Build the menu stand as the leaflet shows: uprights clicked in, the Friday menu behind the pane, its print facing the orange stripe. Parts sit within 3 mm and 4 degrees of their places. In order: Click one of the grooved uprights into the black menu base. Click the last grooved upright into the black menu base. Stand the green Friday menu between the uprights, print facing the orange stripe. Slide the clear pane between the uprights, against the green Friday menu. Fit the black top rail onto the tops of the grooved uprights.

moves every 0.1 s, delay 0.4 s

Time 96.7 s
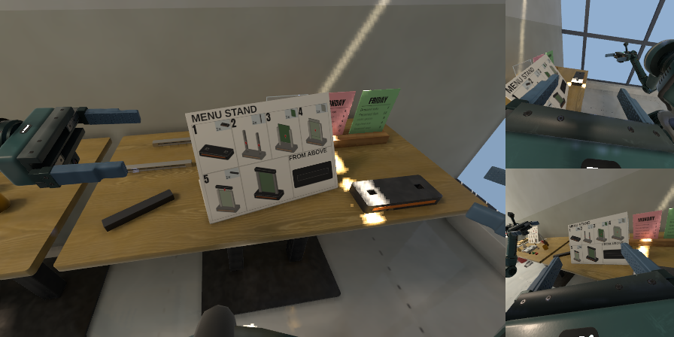C540 R580557305435507576576505565110e592604214 L457544318598507519519511402110e401598260 E492540

hold
L494501499500499502500
L484502498499497505500
L473503497498494509500
L464504496498493512500
L459504496498492514500
L457505496498492514500
L457505495498492514500e477482486
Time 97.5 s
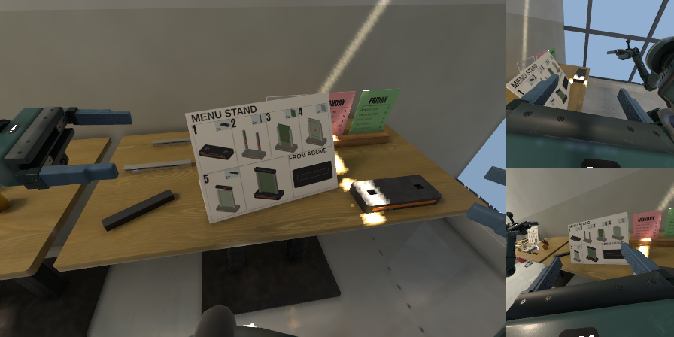C540 R580557305435507576576505565110e592604214 L454544317597510521520512403110e399597258 E492540

L457505495497492514500e479482486
L456505495497491515500e480480485
L455505495498491515500e479478481
L456505495498492515500e476473474
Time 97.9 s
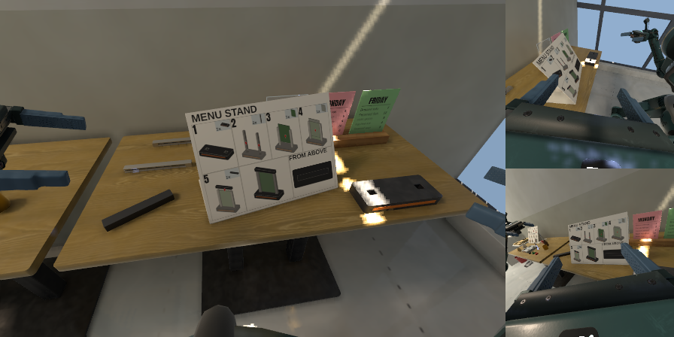C540 R580557305435506576576505565110e592604214 L435546316589531533530514406110e387590252 E492540

L456505495497491514500e477470471
L456504495497491514500e480469470
L458504495498492514500e486475476
L464503496498493512500
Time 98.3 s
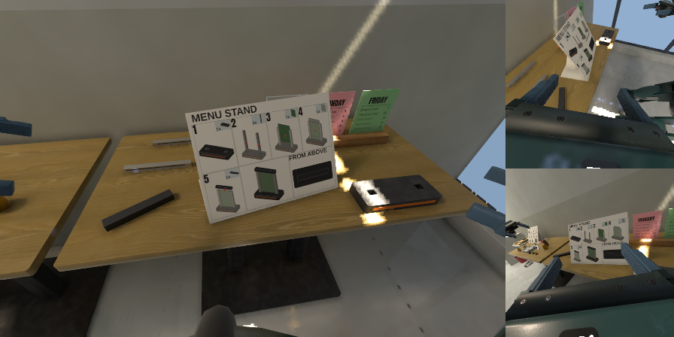C540 R580557305435506576576505565110e592604214 L418548314577548541538518409110e378581245 E492540

L473503497498495509500
L483502498499497506500
hold
hold
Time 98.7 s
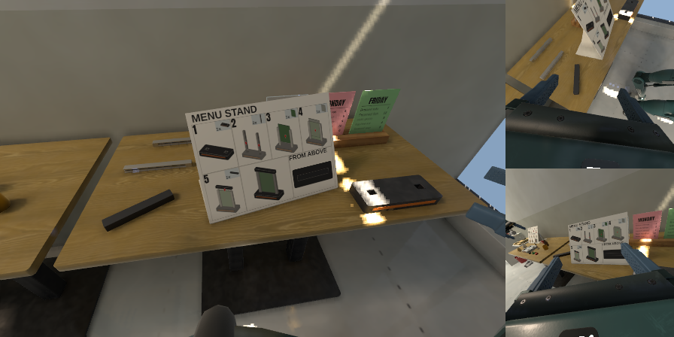C540 R580557305435506576576505565110e592604214 L398550312558566549545524414110e370569234 E492540

hold
B500501497
B501502491
B503504482
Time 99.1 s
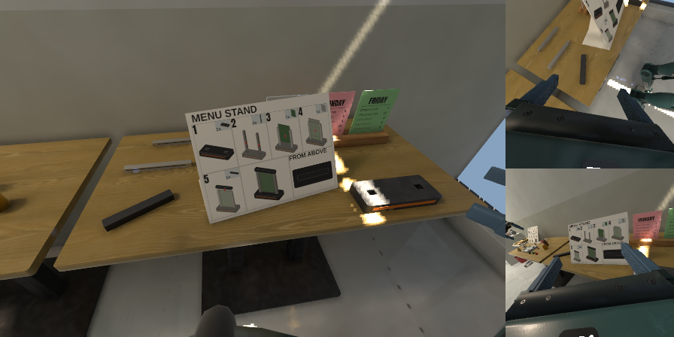C540 R580557305435507576576505565110e592604214 L392551311551570550547526416110e368566231 E492540

L500500500 B505507472
B506509463
B507511454
B508513446
B510514440
